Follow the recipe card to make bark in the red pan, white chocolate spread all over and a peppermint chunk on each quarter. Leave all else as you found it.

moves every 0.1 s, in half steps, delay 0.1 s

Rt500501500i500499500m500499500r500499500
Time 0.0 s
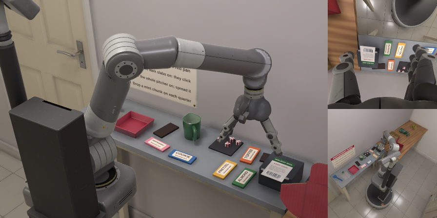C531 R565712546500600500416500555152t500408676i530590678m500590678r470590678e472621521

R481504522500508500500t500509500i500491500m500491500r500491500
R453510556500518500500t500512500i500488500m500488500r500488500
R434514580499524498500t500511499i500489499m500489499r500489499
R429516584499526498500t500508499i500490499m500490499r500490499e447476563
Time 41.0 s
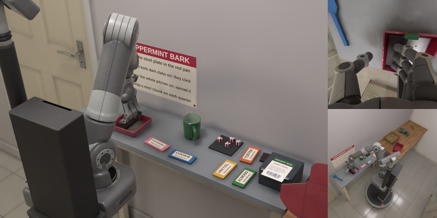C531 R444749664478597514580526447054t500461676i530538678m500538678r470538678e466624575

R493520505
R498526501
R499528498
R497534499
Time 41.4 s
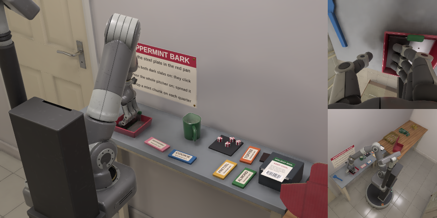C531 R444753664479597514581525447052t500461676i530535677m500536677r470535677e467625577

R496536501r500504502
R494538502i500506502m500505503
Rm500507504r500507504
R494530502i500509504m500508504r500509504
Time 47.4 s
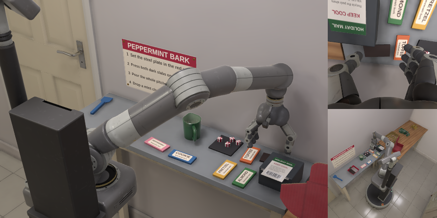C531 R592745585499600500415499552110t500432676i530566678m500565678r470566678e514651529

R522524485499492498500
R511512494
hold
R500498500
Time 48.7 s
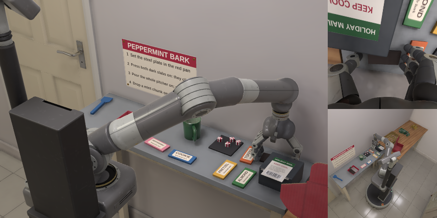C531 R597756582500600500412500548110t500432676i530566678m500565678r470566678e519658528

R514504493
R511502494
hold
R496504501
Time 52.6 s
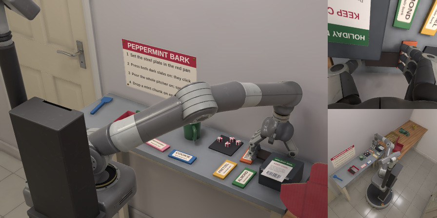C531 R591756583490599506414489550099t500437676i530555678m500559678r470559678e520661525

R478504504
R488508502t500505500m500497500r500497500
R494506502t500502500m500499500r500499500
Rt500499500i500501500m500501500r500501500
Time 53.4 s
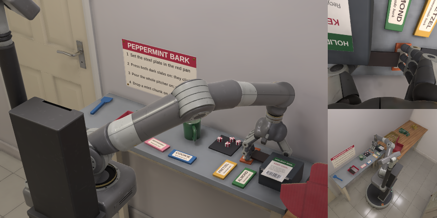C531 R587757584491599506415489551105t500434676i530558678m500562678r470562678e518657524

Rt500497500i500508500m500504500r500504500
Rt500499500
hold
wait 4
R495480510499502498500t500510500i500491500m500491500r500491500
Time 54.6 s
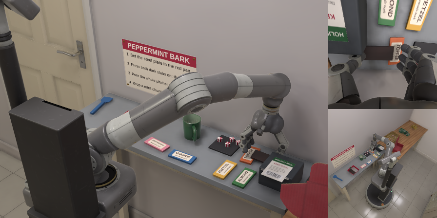C531 R584750589494600504418493557090t500442676i530556678m500555678r470555678e515652527

R473480525493534494500t500504500i500488500m500489500r500489500e478472517
R485490512497534497500t500507500i500495500m500495500r500495500e488486509
R494496502499534498500t500511500i500496500m500496500r500496500
R499498496500534500500t500501500i500499500m500499500r500499500
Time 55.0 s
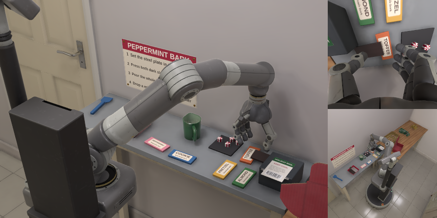C531 R578745595500600500435500576073t500447676i530543678m500543678r470543678e510645531

R499498496501534502500t500504500i500495500m500496500r500496500
R500500496500534500500t500505500i500498500m500499500r500499500
R498500494500536500500t500505500i500499500r500499500
R498498494500536500500t500501500
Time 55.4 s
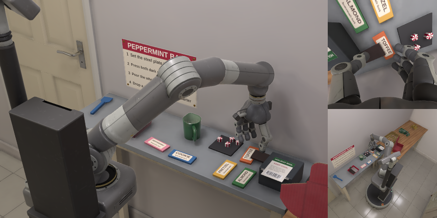C531 R578745594500600500458500591064t500453676i530540678m500540678r470540678e508644533

R500500494500534500500t500504500i500498500m500498500r500498500
R500500496500534500500t500503500i500501500m500501500r500500501
R500500496500534500500t500504500i500499500m500499500r500498500e499498498
R500500494500534500500t500501500i500501500m500501500r500501500
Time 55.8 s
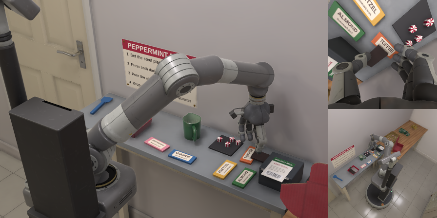C531 R578745593500600500484500599060t500456676i530539678m500540678r470540678e507642534

R500500494500534500500
R500500496500536500500
R500500496500536500500
R504502492501534502500
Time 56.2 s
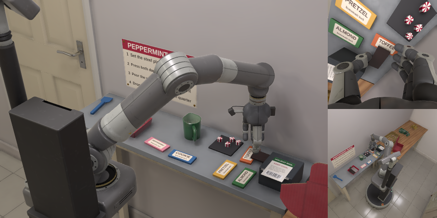C531 R578745592500600500512500599060t500458676i530540678m500540678r470540678e506641534

R509502490503534503500
R527506486505532507500
R542510482508530510500
R544512486509526512500
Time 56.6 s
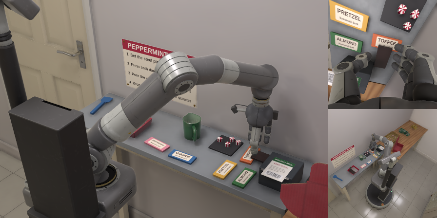C531 R581746590498600502538499593060t500458676i530540678m500540678r470540678e508643534

R534508487507520508500
R518504496503510503500
R506502498
R502500499500500500500
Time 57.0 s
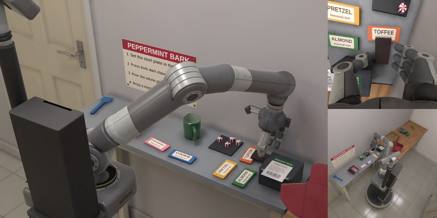C531 R588748587492599508551498586060t500458676i530540678m500540678r470541678e513649533

hold
R500500500
hold
hold
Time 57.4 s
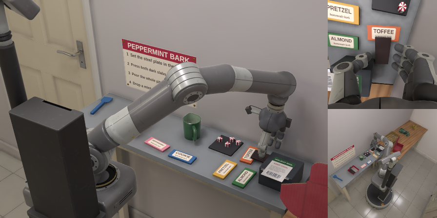C531 R588748587492599508551498586060t500458676i530540678m500540678r470541678e513649533

hold
R503518501
R504538500e514520493
R504538500
R502528499
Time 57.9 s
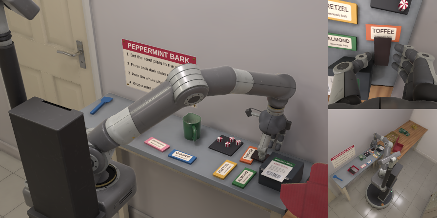C531 R589752588492599508551498586060t500458676i530540678m500540678r470541678e515651533

R501520502
R498518501
R500512500
hold
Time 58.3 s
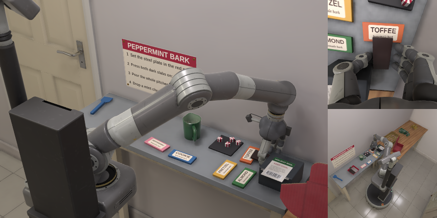C531 R589757588492599508551498586060t500458676i530540678m500540678r470541678e517654533

hold
Rt500504500i500496500m500496500r500496500
Rt500505500i500495500m500490500r500495500
Rt500505500i500495500m500495500
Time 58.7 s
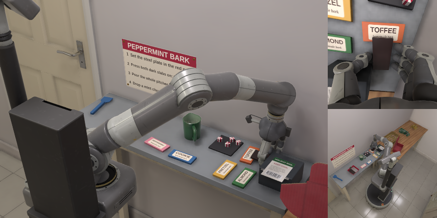C531 R589758588492599508551497586056t500459676i530539678m500539678r470539678e517654533

Rt500505500i500495500m500495500r500495500
Rt500501500i500495500m500501500r500495500
Ri500499500r500495500
Rt500503499i500499500m500499500r500499500
Rt500508498i500497499m500496499r500498499
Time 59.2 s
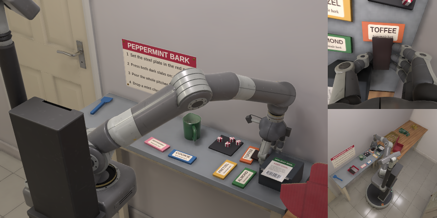C531 R589758588492599508551497586051t500461676i530534678m500535678r470534678e517654533

Rt500513497i500494499m500494499r500496499
Rt500513497m500494499r500495499
Ri500493498m500494499r500494499
Rm500493499
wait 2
R491480504
R480458510
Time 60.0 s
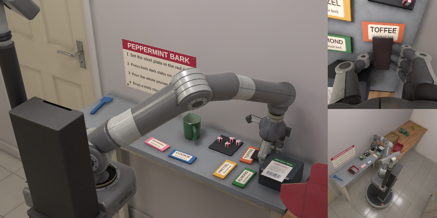C531 R589757588492599508551498586047t500463676i530534678m500534678r470534678e517654533

R462442518499498496500
R446438527495496493500
R430436530491494493500
R420438532491490493500e435438514
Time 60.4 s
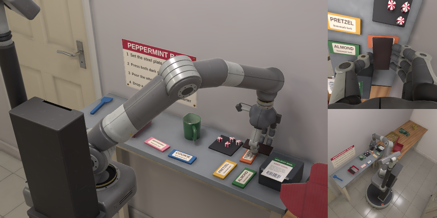C531 R580745592496600505549498587047t500463676i530534678m500534678r470534678e509644534

R415446534493484494500e435444509
R410458534496478495500e437450509
R406470533497470499500e440456505
R402478535498466501500e444464504
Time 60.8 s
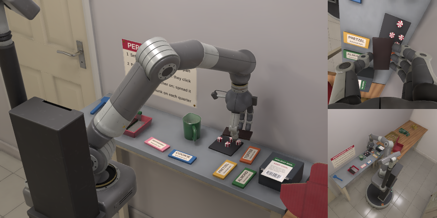C531 R560734600501600501536499593047t500463676i530534678m500534678r470534678e494631536

R403482537500466500500e446470503
R401486537501466502500
R401488539501464502500
R405492542501464502500
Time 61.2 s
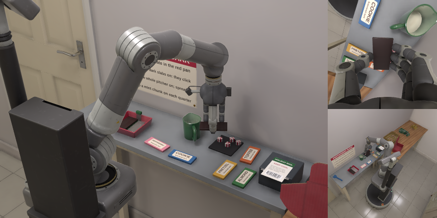C531 R538731608501600500510499599047t500463676i530534678m500534678r470534678e481623538

R406496546501464502500
R407498548501464502500
R407498548501466502500e479492512
R408500550501466502500
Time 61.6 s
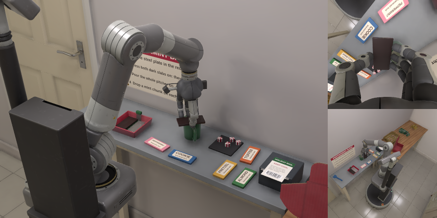C531 R517730618501600501482499598047t500463676i530534678m500534678r470534678e471619541

R408502550501466502500
R406502552501466502500
R408506551501464502500
R410510551501464502500
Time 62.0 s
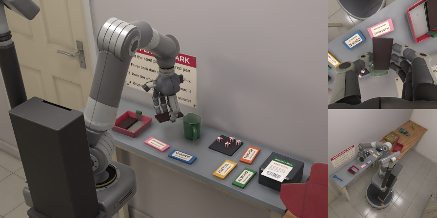C531 R496731630500600501457499590047t500463676i530534678m500534678r470534678e467618545

R411516553501466502500e528512528
R412520555500464500500e535516536
R413526554503464501500e537520546
R417530552503466501500e535524553
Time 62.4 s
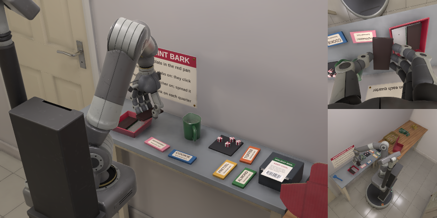C531 R476735642500600500433500574047t500463676i530534678m500534678r470534678e472620552

R428528546501470502500
R438524540501474502500
R456516529503482501500
R473510519503488501500
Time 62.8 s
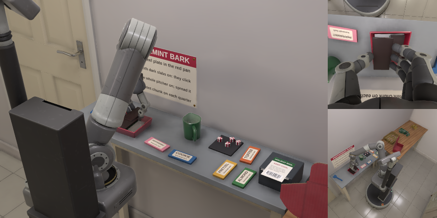C531 R461741651499600500419499558047t500463676i530534678m500534678r470534678e479626564

R486504509
hold
hold
hold
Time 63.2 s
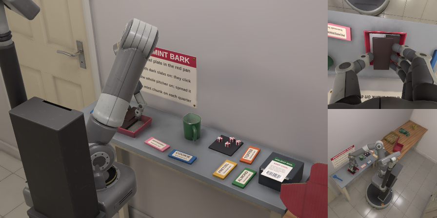C531 R458742653498600501417498555047t500463676i530534678m500534678r470534678e480627568

hold
R499522498
R499544498
R501548502
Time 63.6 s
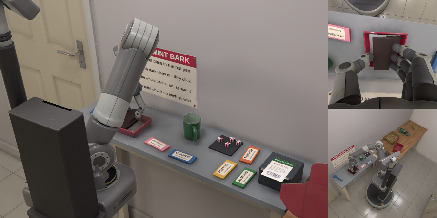C531 R458745653498600501417498555047t500463676i530534678m500534678r470534678e480628568

R501540502
R503528501
R503518503t500509498i500495499m500495499r500496499
R501508502t500503500i500498500m500498500r500499500
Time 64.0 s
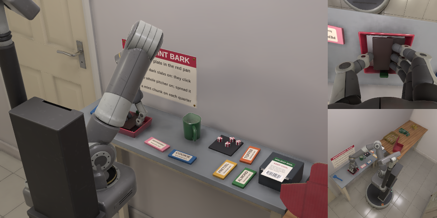C531 R458753654498600501417498555047t500463676i530534678m500534678r470534678e483631573

R500502500t500499500i500501500m500501500r500501500
Rt500498500i500502500m500502500r500502500
Ri500502500m500502500r500502500
hold
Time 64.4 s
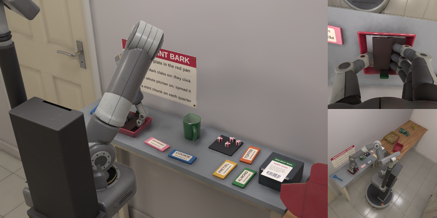C531 R458754654498600501417498555051t500461676i530535678m500535678r470535678e484631574

R500500500i500502500m500502500
R500500500499500496500r500501500
R502496499491500486500
R504492499484498474500
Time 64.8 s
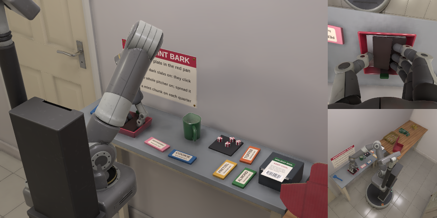C531 R459754654501600500417501555053t500461676i530537678m500537678r470537678e483631574

R505490496480498469500t500499500
R508490493480500469500
R514494491486502480500
R517498489494500489500
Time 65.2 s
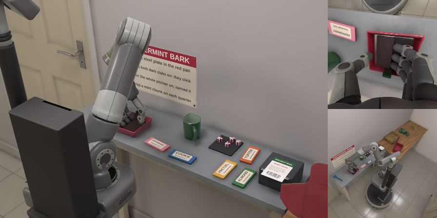C531 R460752652522597486419526553053t500461676i530537678m500537678r470537678e474631583

R515498490
R508498493499500498500e506500498
R502492499
R501484502
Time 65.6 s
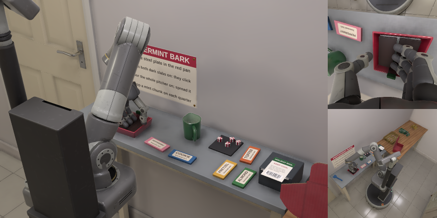C531 R463752650524596484420529552054t500461676i530538678m500538678r470537678e473631584

R511482494501500502500
R528488483501500504500
R537502478501500504500
R531516480503500503500
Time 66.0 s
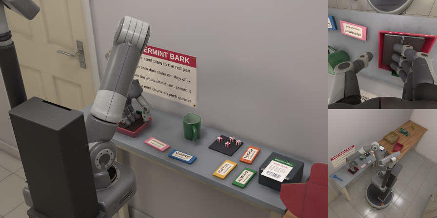C531 R466748649523596485420528553054t500461676i530538678m500538678r470537678e473629580

R517528489
R505534496
R500532500
R503538497r500503501
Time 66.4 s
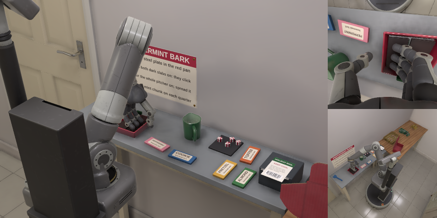C531 R470753647521597487419525553051t500461676i530535677m500535677r470534677e475629578

R505538496i500506502m500506502r500506502
R508536493i500508503m500508503r500509503
Ri500511504m500510504r500511503
R510528492i500512505m500512505r500513504
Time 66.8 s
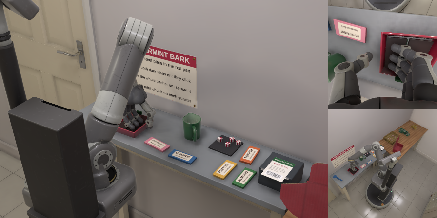C531 R469754647520597488419523553047t500461676i530530675m500531675r470530675e476629578

R508502493i500514505m500513505r500514504
R506474493i500514505m500514505r500515504e488492492
R501476497496500495500i500512503m500511503r500511503
Ri500501500m500501500r500499500
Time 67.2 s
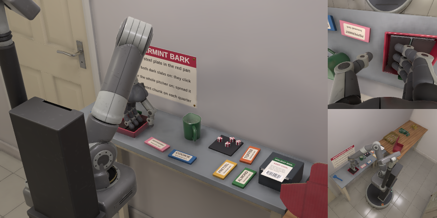C531 R470751646520597487419524553057t500461676i530541680m500541680r470542679e476628576

R500498500i500494498m500494498r500494498
Ri500493498m500493498r500493498
hold
Rr500498500e515508501
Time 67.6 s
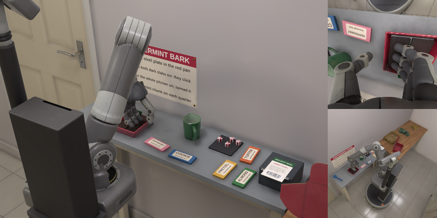C531 R470750646521597486419526553055t500461676i530539679m500539679r470539678e475628576

Re534516500
Ri500499500e542520499
Re545524500
Re545526500
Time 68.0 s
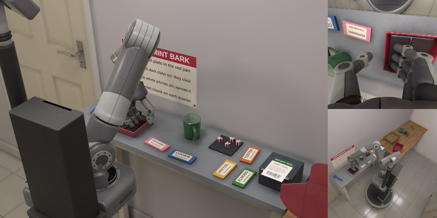C531 R470749646522597486419526553054t500461676i530538678m500538679r470538678e481631576

R500500500e545528500
Re544532503
Re544534503
Re544536503
